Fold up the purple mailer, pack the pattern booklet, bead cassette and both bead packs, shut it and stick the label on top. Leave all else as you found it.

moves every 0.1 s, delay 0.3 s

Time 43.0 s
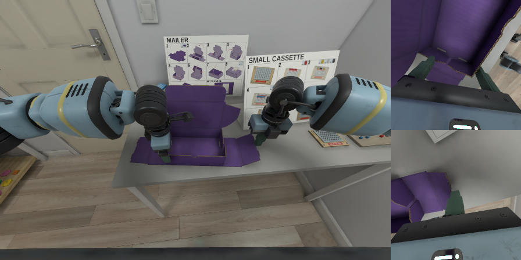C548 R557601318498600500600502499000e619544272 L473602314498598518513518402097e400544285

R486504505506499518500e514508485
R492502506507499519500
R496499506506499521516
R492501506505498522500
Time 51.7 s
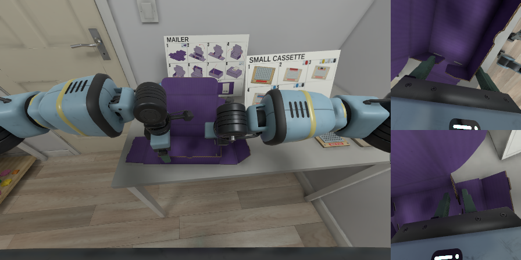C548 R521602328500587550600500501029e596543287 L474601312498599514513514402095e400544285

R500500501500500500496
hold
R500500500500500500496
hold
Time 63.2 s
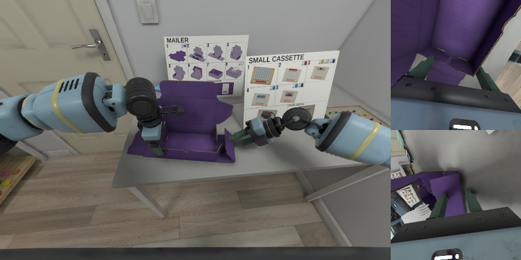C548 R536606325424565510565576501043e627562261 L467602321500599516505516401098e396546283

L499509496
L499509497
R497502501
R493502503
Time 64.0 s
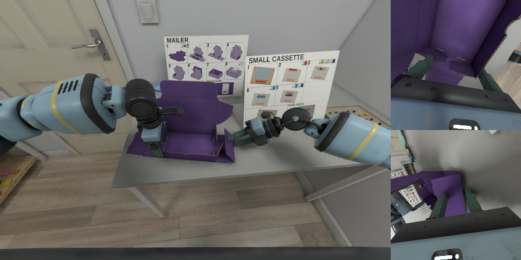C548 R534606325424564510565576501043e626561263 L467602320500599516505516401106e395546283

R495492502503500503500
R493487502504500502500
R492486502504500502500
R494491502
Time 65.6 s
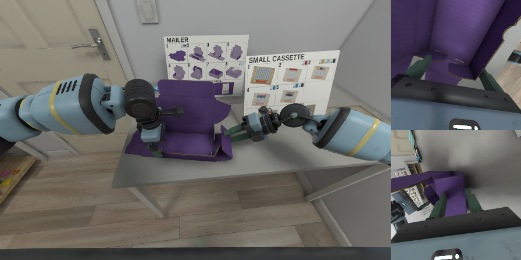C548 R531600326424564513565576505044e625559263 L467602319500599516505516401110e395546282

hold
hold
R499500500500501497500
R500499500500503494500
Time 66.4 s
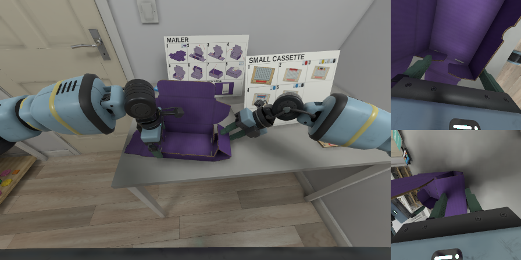C548 R529598326438577515578562502044e622552269 L467602319500599516505516401110e395546282

R502502501500500503500
R501503500501500505504
R499504500501499509500
R497503500501498513500
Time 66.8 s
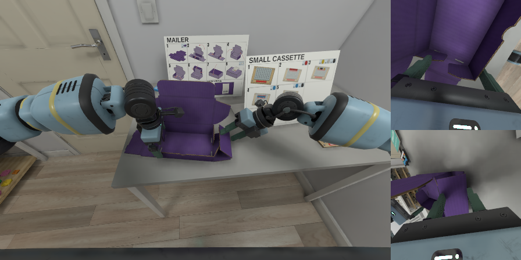C548 R530599326438577515578562502052e622553269 L467602319500599516505516401110e395546282

R497503501501498515500
R497503501501498516500e504518490
R494504500501498516500
R492504500501498514500 L501508498496501500500
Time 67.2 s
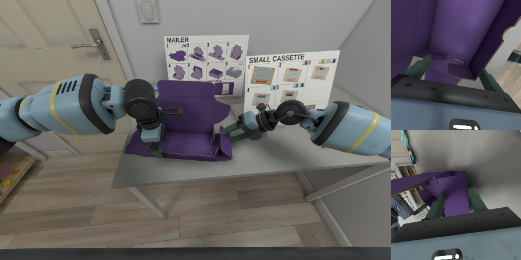C548 R530600326426566514567574504057e625559264 L467602319500599516505516401110e395546282

R493503501501499509500 L501508498
hold
hold
hold
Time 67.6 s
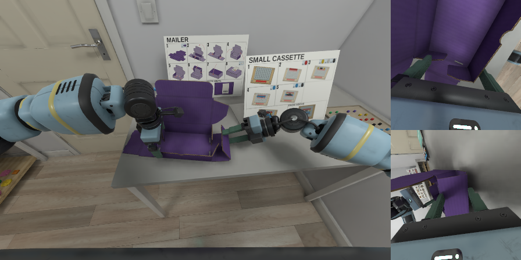C548 R529601326415551513552585507057e626565261 L467602319499599516505516401110e395546282

R496500500500499499500
R497498500
R496496500499500499500
R496495500499500498500
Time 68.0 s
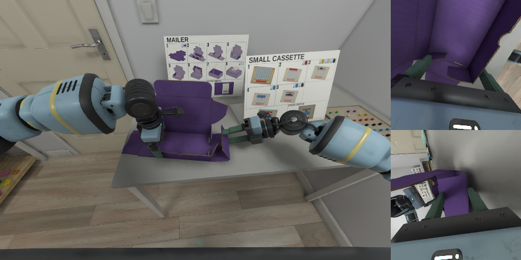C548 R529601327414549513550586507057e626566261 L467602319499599516505516401110e395546282

R495495501500500498500
R494495501500500498508
R494495500500500498500
R494496500500500498513
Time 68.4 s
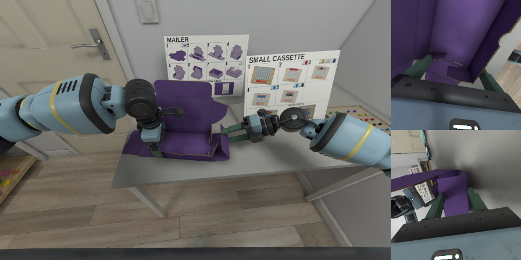C548 R528599327415551513553585507057e626564262 L467602319499599516505516401110e395546282

R494497501499500497500
R494497501499500495508
R495499501500501493500
R496501501500501491500e496485509
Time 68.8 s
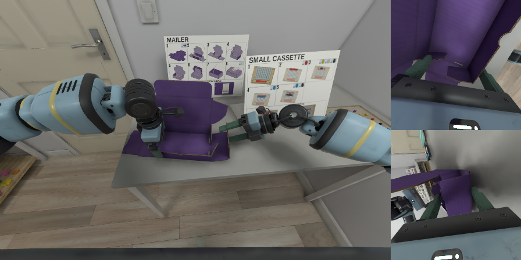C548 R527597327417555513556583506072e625562264 L467602319499599516505516401110e395546282

R497501501500501494500
hold
hold
hold
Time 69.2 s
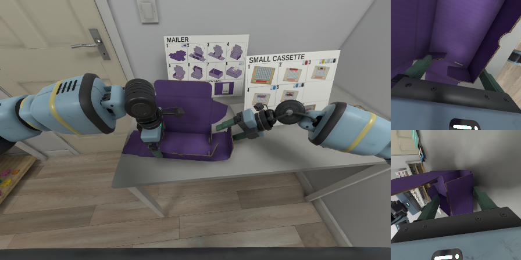C548 R525596327424564514565576505081e623556267 L467602319500599516505516401110e395546282

R497502500499500493500
R495504499498501488500
R494504500499501490500
R494504500
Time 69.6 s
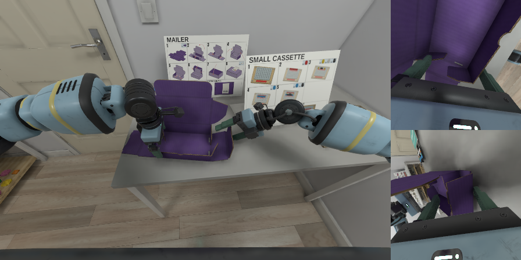C548 R525597326427567514568573504081e622555268 L467602319499599516505516401110e395546282

R494504500500500501500
R493503500500499504500
R494502501
hold
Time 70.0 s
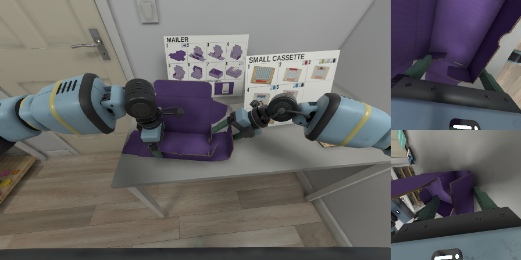C548 R524598326434573515575567503081e620553271 L467602319499599516505516401110e395546282

hold
R497501499502504502500
R499500499503509502500
R500500499504511502500
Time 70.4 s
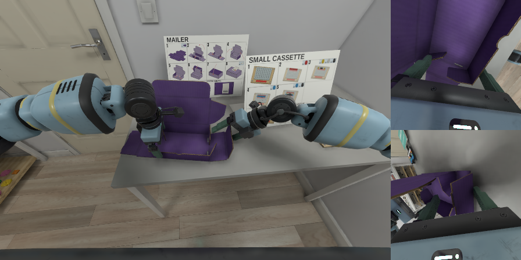C548 R523598327432572514573568503081e620553271 L467602319499599516505516401110e395546282

R502499499504510501500
R505502499502506501500
R506504500500502501484
R506507500
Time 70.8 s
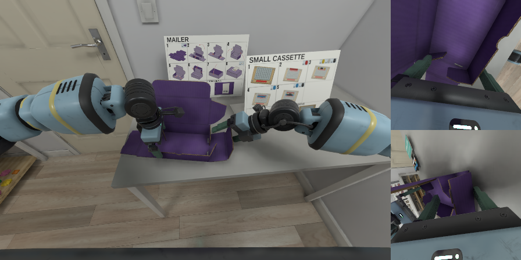C548 R524598326434570528572569496081e623552268 L467602319499599516505516401110e395546282

R506507500500500500474
R506507500
R506507500500500500481
R507507500
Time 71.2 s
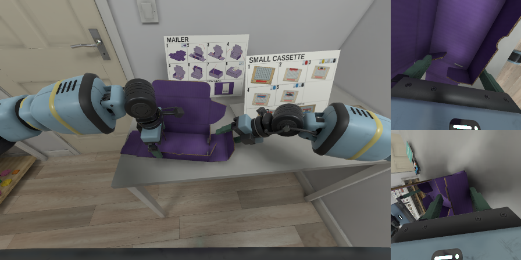C548 R527601325435570529572569495051e625553266 L467602319499599516505516401110e395546282

R506506500500500500490
R506506501500500500484e503498497
R505506501500500500475
L500505497
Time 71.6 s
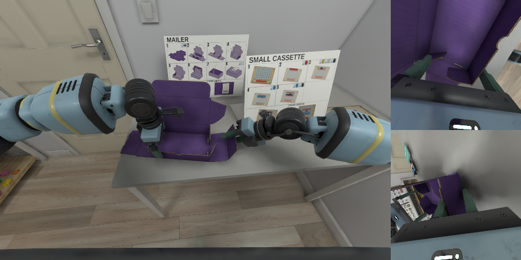C548 R529603325435570529572569495025e626554264 L467602319499599516505516401110e395546282

R499501500 L500504497
R499500500 L500505498500500500500
R500500500 L500507498504500499500e497500498
R503500500 L500507498506500499500
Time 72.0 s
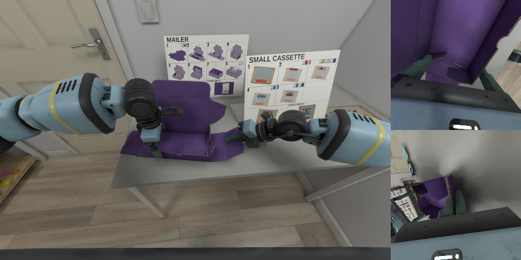C548 R531605325435570529572569495003e627554263 L467602319499599516505516401110e395546282

R506500500 L500507498506500499500
R509500499 L501508499506500499500
R509500499 L500507499506500499500
R506500499
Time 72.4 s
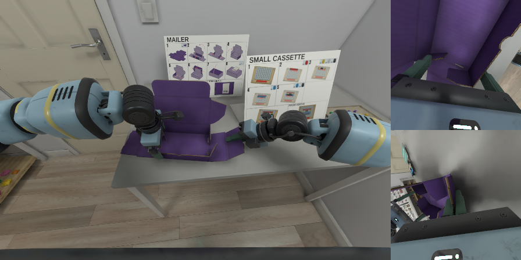C548 R532605325435570529572569495003e627554263 L467603319500597525505525403110e394545281

L500504500
R501501500
hold
hold
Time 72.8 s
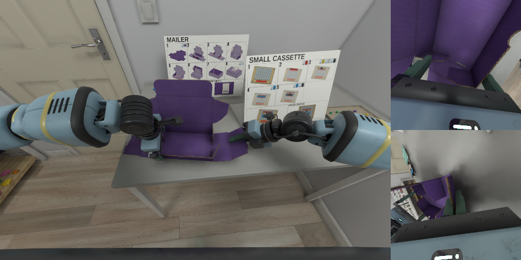C548 R534605325435570529572569495003e629554261 L467604319501595533505533406110e392547280

R499499500500500500500
R497498500500501500500
R495495501 L500506500
R494492501 L500508499
R493490502 L499508499
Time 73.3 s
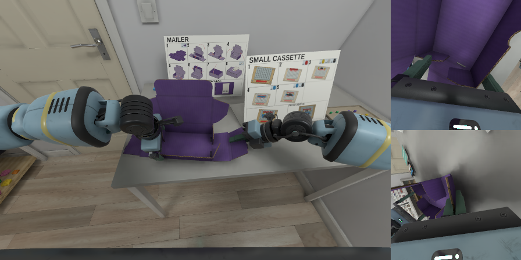C548 R534605325435570530572569494003e629554261 L467604319501595533505532406110e392547280

R492490502
R491491502
R491492502
hold
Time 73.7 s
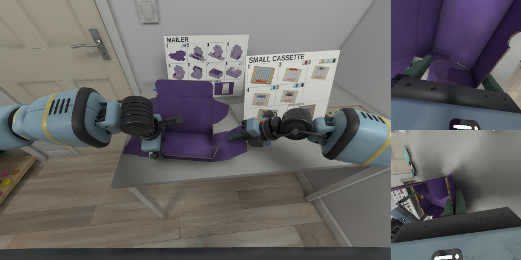C548 R532601325435570530572569494003e628552262 L467605319501594534506534406110e392547280

R496499501
L499507499497500500500
hold
hold
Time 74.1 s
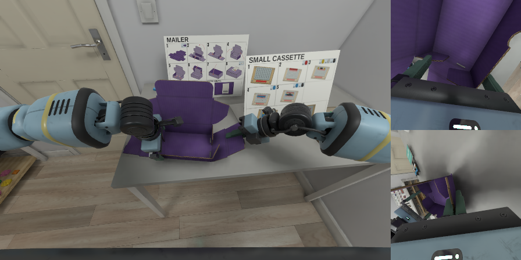C548 R530599325435570530572569494003e627552263 L467605319501594534505534406110e392547280

R496499501
R493499501
R491498502
R491497502
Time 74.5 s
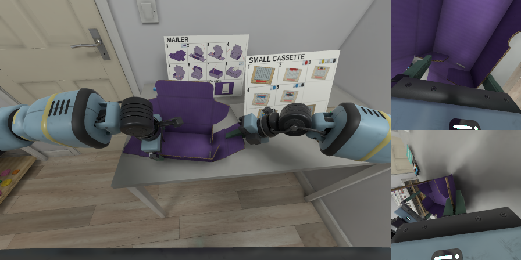C548 R530599325435570530572569494003e627552264 L467605319501594534505534406110e392547280

R494498501
hold
hold
R495499501500501501504
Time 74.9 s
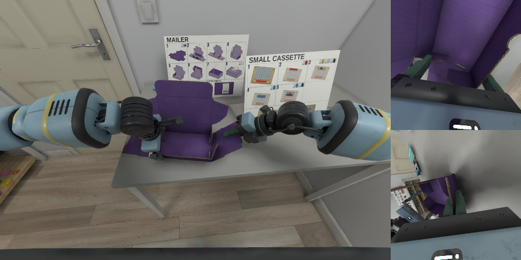C548 R527597325435570530572569494003e626551265 L467605319501594534505534406110e392547280

R493497501
R491497502
R490497502 L500506498496500500500
R490498502 L500504498491500501500
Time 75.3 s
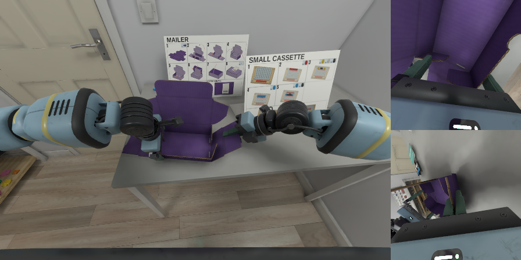C548 R526597325435570530572569494003e625551266 L467605319501594534505534406110e392547280

R490498502 L500502497486501501500
R491499502 L500501497484501501500
R492500502 L500501497485500501500
L500503499490500500500
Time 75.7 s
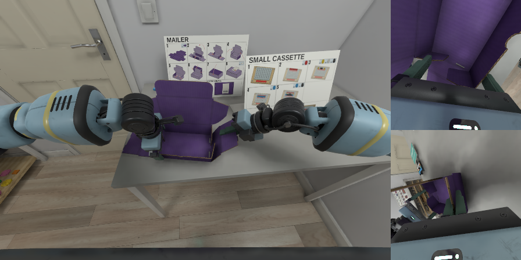C548 R523595326435570530572570494003e623551268 L467604319500596527505527404110e393546281

R497502501 L499505501494500500494
L499506503
L499507503497500500496
L499507502497500500494
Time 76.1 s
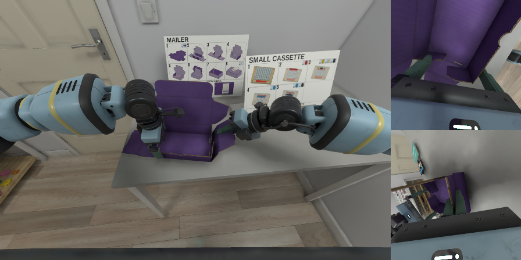C548 R521594326435570530571570494003e622551269 L467602319499599516505516401107e395545283

R499503501500500500500 L499507501497500500494
hold
hold
hold
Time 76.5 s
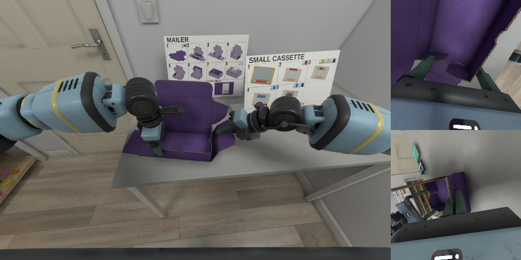C548 R521594326435569530571570494003e622551269 L467602320499599516505516401098e396545283

R501502501500500500521
R506501501500500500533e503497497
R516501500e510496490
R525499498
R530493497500496499500
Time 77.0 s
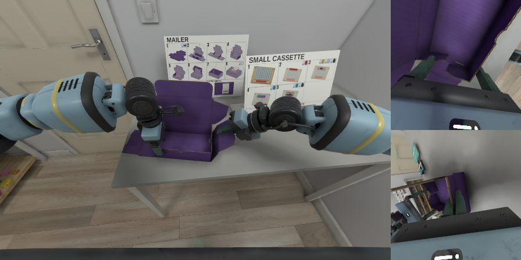C548 R522594326435570530572570494014e623550268 L467602320499599516505516401098e396545283

R532485498501492497500
R532479499501490496500
R529479498501489496500
R517486499501493498500
